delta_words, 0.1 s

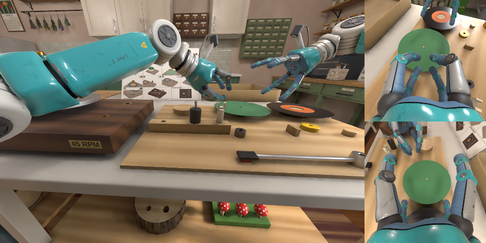R 272 33 410, -84 54 7, 44 60 67, 126, tips 0 -73 123, 73 0 123, 0 74 122, -73 0 123. L 123 63 383, 79 53 30, 60 -59 -54, 29, tips 0 21 123, 21 0 123, 0 -21 123, -21 0 123. Base. Head -8 23. Camera 156, 0 39 92, 100 0 0

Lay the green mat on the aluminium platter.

R right 2 down 12 away 2 tipright 1t500500500i500500500m500500500r499500500 L left 6 down 12 tipaway 0 open 1i500500500m500500500r500500500 B500500500 E500500
